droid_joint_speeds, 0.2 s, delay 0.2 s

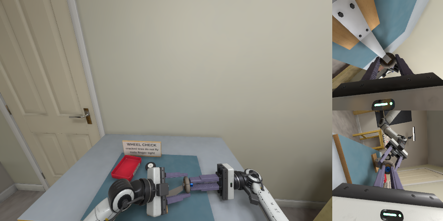R joints 14 23 11 78 -70 98 -156, 456 -189 92, 12 99 0, 30 -3 95, 19. L joints 33 12 -49 103 -126 52 116, 459 -158 91, 26 -86 -44, 77 -9 63, 58. Torso joints 377. Base. Camera 161 -19 537, 92 -19 -35, -20 -98 0

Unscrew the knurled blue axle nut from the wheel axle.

[-0.02, 0.16, -0.21, -0.02, 0.21, -0.16, 1.86, 0.75, 0.00, 0.00, 0.00, 0.00, 0.00, 0.00, 0.00, 0.63, 0.000, 0.000, 0.000, 0.00]
